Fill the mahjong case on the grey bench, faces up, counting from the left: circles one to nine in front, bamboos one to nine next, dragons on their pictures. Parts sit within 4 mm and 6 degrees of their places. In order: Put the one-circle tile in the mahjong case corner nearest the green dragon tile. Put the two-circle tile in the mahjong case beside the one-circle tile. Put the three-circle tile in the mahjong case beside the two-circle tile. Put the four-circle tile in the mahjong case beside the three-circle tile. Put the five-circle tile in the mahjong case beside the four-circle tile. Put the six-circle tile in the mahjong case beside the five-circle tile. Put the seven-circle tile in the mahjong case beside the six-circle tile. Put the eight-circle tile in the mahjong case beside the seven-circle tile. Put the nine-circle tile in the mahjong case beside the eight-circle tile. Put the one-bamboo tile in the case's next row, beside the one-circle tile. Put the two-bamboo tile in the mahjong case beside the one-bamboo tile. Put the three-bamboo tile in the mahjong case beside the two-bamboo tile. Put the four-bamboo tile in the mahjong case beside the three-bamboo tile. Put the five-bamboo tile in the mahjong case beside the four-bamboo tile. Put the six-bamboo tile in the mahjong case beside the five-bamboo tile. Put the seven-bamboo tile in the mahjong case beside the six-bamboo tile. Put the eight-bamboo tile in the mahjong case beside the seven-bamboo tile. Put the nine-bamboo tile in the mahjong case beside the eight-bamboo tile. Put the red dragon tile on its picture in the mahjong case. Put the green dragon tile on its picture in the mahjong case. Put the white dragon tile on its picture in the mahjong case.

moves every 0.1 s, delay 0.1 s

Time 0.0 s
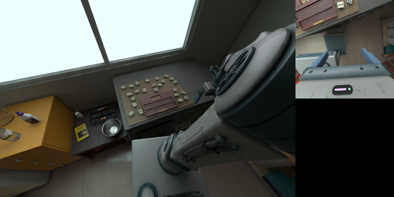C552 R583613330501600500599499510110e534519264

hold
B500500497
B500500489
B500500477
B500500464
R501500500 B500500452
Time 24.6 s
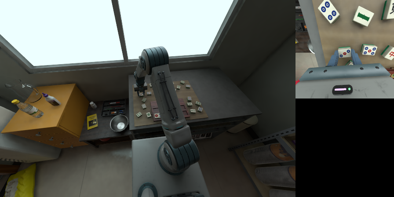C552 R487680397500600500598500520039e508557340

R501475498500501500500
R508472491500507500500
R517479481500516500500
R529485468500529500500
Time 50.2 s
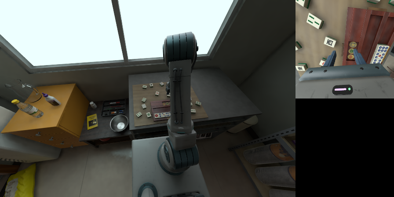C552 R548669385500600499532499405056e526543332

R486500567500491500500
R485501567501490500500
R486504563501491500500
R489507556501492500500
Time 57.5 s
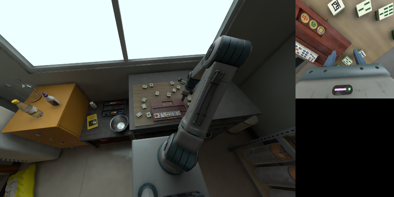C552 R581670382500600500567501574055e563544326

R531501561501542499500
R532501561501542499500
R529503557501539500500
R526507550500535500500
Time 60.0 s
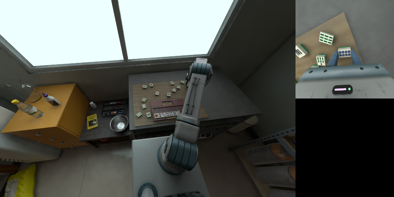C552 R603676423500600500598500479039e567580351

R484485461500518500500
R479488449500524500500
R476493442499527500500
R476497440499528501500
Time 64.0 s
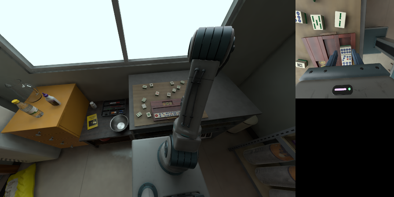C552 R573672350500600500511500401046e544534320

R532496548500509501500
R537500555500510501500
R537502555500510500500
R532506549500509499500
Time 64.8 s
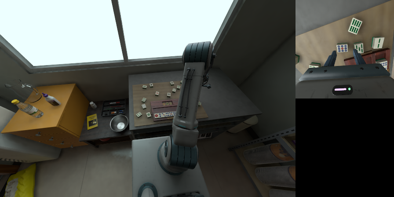C552 R596673383500600499490499401054e549552339

hold
hold
hold
R500507500500500500503
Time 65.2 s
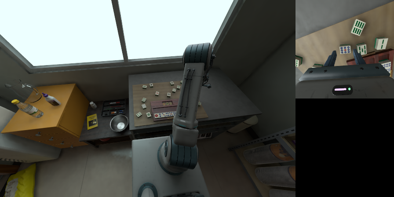C552 R597674385500600500488500401054e550554341

R501514500
R501517500
R501512500500500500492
R500507500
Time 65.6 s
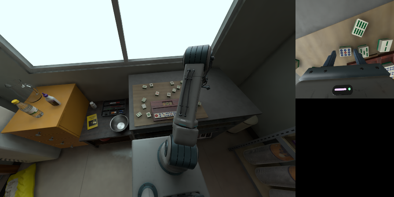C552 R597679385500600500488500401057e551556342

R500504500
hold
hold
R499499500500500500460
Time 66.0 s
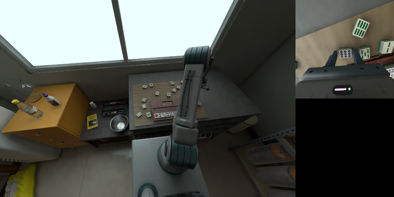C552 R597680385500600500488500401049e552557343

R499500500500500500460
R500500500500500500490
R500500500500500500490
R500497500500500500490
R500486500
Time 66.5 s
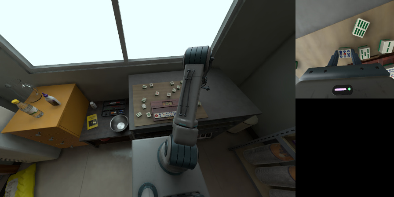C552 R597680385500600500488500401039e552557343

R499475498
R496473490501498500500
R491478479500496500500
R484485465500493500500
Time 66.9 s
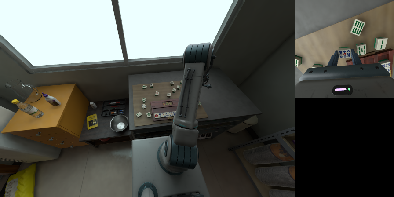C552 R596673384500600500489500401039e550552339

R477489453500491500500
R474494446500490500500
R475498446499490500500
R478504453499491500500
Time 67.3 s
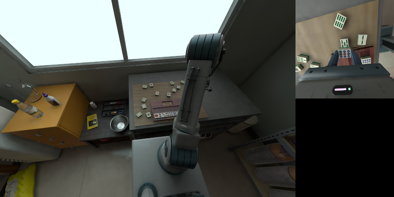C552 R588668367500600501501501400039e547540328

R481508460499493500500
R487509471500495500500
R491507481500496500500
R496505492
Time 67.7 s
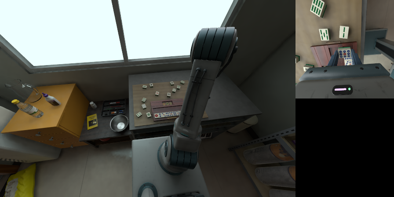C552 R581670351500600500511500401039e547535320

R498505497
hold
hold
hold
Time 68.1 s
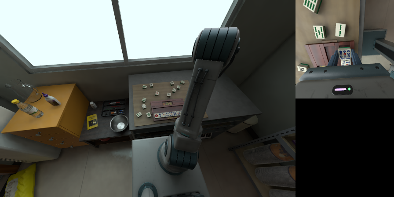C552 R579672348500600500513500401039e548535320

R500504500
R500509500
R499509500
R498506500
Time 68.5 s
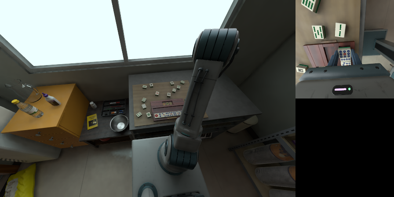C552 R579674348500600500513500401039e548536321

R498505500
R500506500
R501507500
R501507500
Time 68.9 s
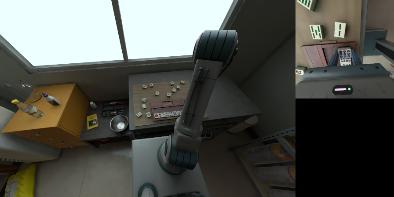C552 R579677348500600500513500401039e550537323

R500506500
hold
hold
hold
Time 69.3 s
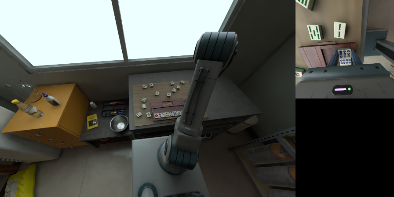C552 R579679348500600500513500401039e551539325

R500499500500500500510
R500500500500500500507
hold
hold
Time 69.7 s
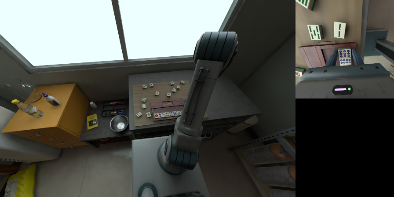C552 R579679348500600500513500401046e551539324

R500494500
R500484499
R495478504500498500504
R487479511500495500500
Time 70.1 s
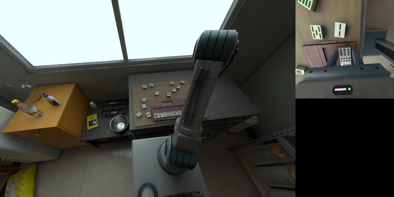C552 R579675348500600500513500401046e550537323

R474486522499490500507
R462493533499485500500
R453499540500481500503
R450500544500479500500
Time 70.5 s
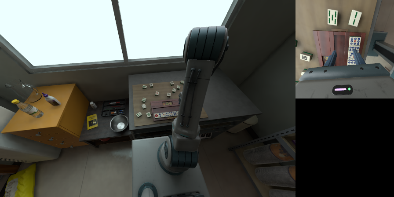C552 R567670359500600500529500404056e541535321

R450500544500479500500
R450500543500479500500
R450500543500480500500
R450499543501480501500
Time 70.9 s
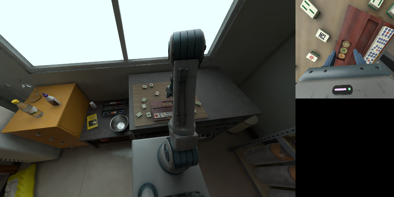C552 R547670376500600499555499417056e530538327

R450499544501480501500
R451500544501479500500e476518516
R450500544500479500500
R450500543500480500500
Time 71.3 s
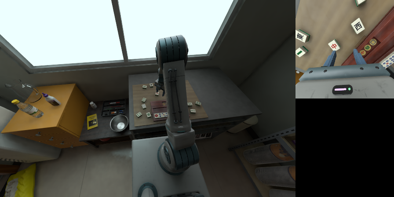C552 R527670394500600500576500436056e521545333

R451500543500480500500
R450501543501480500500
R453504541501481500500
R459507536501483501500
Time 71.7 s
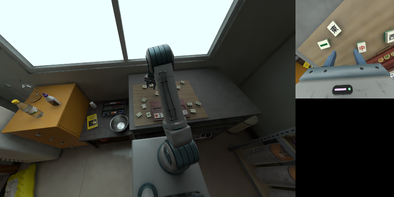C552 R507670412501600500591499459056e513555340

R469509528500487501500
R478508520500491501500
R488505511501495500500
R496502505501498500500
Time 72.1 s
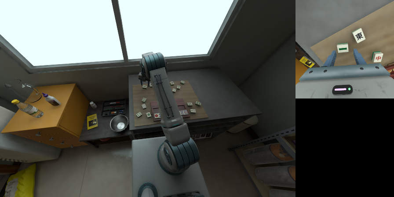C552 R496674422500600499597500475056e508567347

hold
R500500500
hold
hold
hold
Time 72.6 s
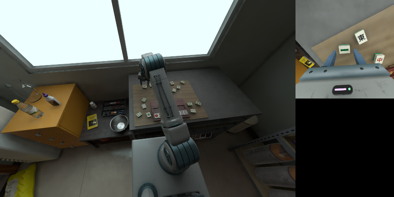C552 R495674423500600500597500476056e508568348

R500508500
R499515500
R499517500
R499512500500500500493
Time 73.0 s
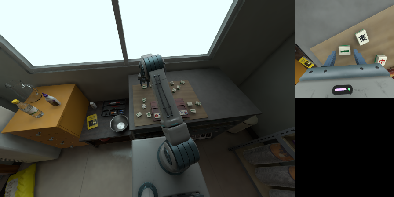C552 R495678422500600500597500476056e507570349

R500507499
R500503500500500500460
R500501500500500500460
R500500500500500500460
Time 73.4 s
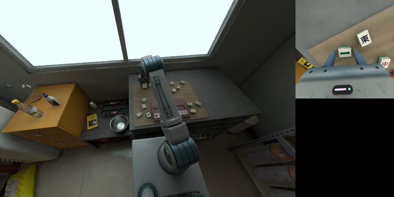C552 R495680422500600500597500476050e507572350

R500500500500500500461
R500498500
R500487500
R501475498500501500500
R504472488500505500500
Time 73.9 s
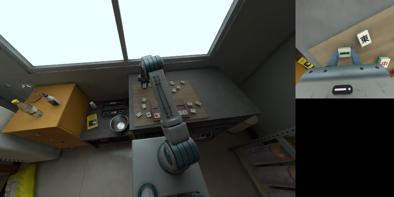C552 R495679422500600500597500476039e507571349

R509478476500512500500
R515485459500521500500
R519489446500527500500
R522494438499531500500
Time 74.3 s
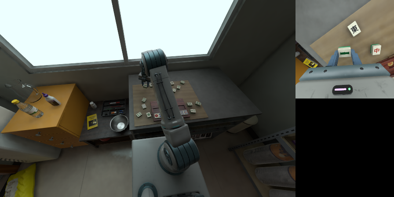C552 R498670414500600500592500461039e508559342

R522497437499532500500
R523500438499532500500
R522500437499532500500
R522500437499532500500
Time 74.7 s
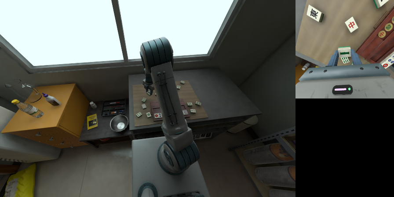C552 R506668389500600501567501426039e508544328

R521501439499531500500
R520505445499528500500
R517508454499523500500
R512509467499517499500
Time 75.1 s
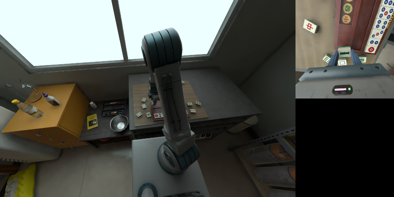C552 R515668365499600500530501405039e510535316

R508508479499511499500
R503506490
R501505497
R500503500500500500500
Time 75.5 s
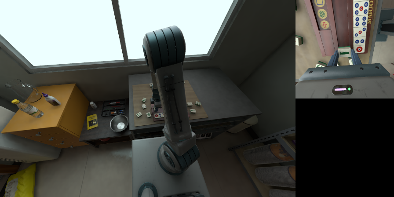C552 R518672355500600500513500401039e511534315

hold
hold
hold
R500505501
R500511502
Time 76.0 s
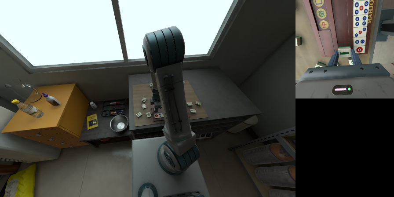C552 R518672355500600500513500401039e511534315

R500513502
R499511502
R498508500
R497507499
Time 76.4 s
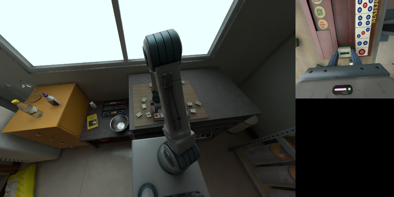C552 R518677355500600500513500401039e511537320

hold
hold
R500501500
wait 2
R500501500500501500510
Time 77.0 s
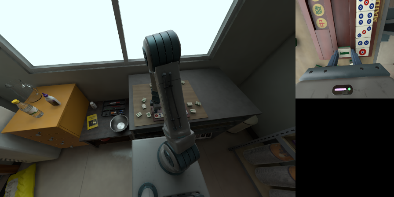C552 R517678355500600500513500401039e511538321

R500501500500501500507
hold
hold
R500494500
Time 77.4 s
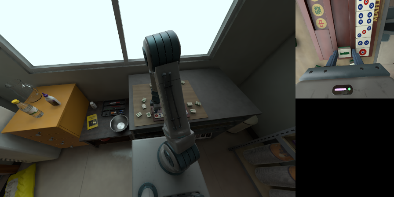C552 R517679355500600500512500401046e511538321

R500485500
R507478499500496500504
R519479499500490500500
R538485499500482500503
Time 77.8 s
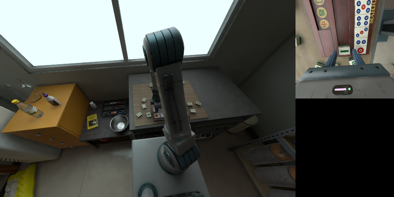C552 R519673355500600500515500401050e511535317

R556493499500473500500
R568498499500467500503
R573500499500465500500
R573500498500465500500
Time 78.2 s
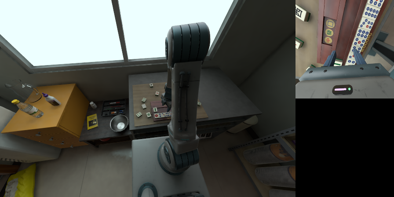C552 R541670355500600500551500414056e526532316

R573500498501464500500
R573500498501464499500
R573501499500464499500
R568504498500467499500
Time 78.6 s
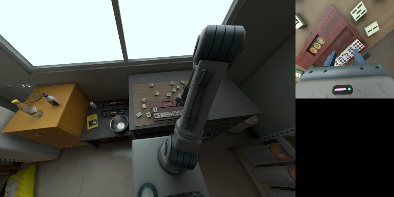C552 R571670354500600500586500449056e547533317

R560508498500471500500
R547509498500477500500
R532508500500484499500
R517505500500491499500
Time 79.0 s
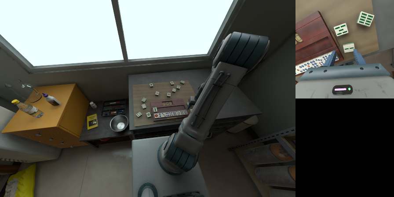C552 R593673353499600500599501484056e564537317

R507502500
hold
hold
hold
hold
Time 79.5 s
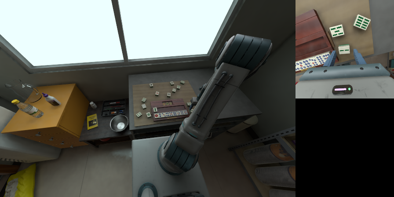C552 R596674353500600500599500489056e567539317

R499507500500499500497
R498514499
R498517499500499500500
R499513500500499500493
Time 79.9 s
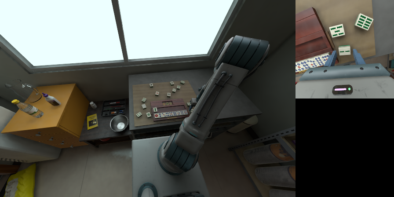C552 R595677352500600500599500490053e568540318

R500507500
R500503500500500500460
R500501500501500500460
R500501500500500500490
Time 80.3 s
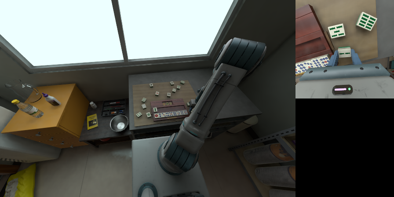C552 R595680352500600500600500491039e570542320

R500501500500500500490
R500498500500500500490
R500487500
R498475500500501500500
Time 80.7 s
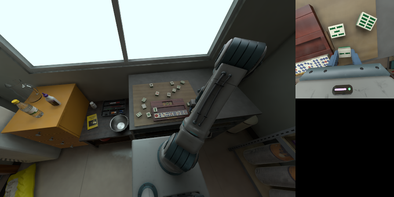C552 R595680352500600500600500491039e570542320

R489473500500507500500
R475478501500514500500
R458485502500523500500
R443489503500530500500
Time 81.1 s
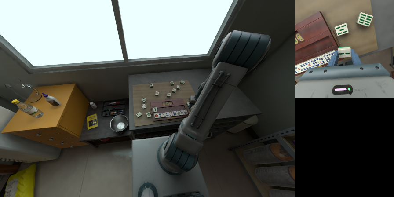C552 R589670353500600500598500478039e563536315

R436494503499535501500
R435498503499536501500
R436500503500536501500
R435500503500536500500
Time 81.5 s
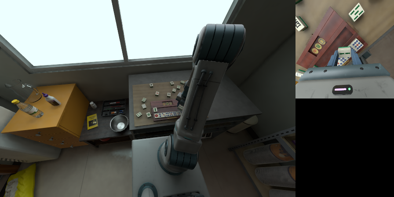C552 R564668354500600500576500436039e545532316

R435500503500536500500
R437501503500535501500
R443505502500532501500
R452508501500527501500
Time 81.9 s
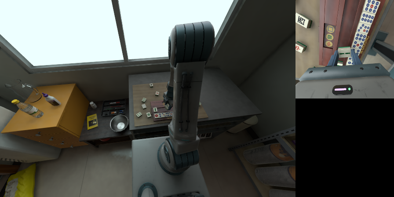C552 R539668356500600500537500407039e528531315

R465509502500519500500
R478507502500513500500
R490505501
R497504500500502501500
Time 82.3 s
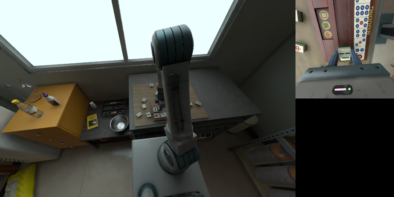C552 R526671356501600500513500401039e517533316

hold
hold
R500500500
hold
hold
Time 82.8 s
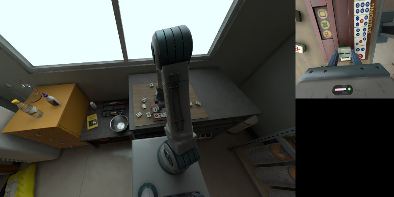C552 R525672356500600500512500401039e517534317

R500506500
R500512500
R499514500
R499510501
R498508500
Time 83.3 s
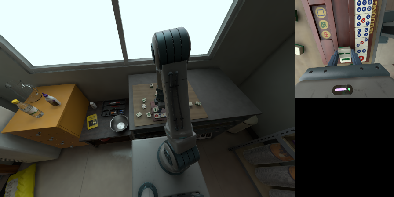C552 R525676356500600500512500401039e517536320

R498507500
hold
hold
hold
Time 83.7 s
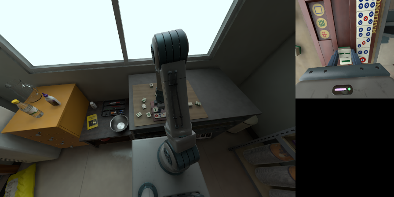C552 R525679356500600500512500401039e517538323

R500501500500500500510
R500500500500500500507
hold
hold
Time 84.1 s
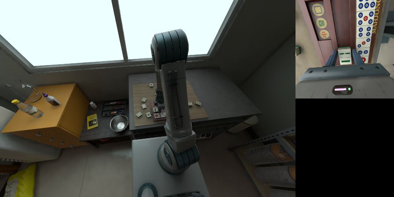C552 R525679356500600500512500401049e517538323

R500498500
R500490500
R501481501500500500504
R507477508500502500500
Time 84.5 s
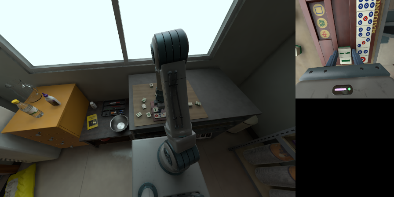C552 R525677356500600500512500401046e516537322

R514481518500505500505
R525489533500508500500
R533496544499511500503
R538500550499513500500
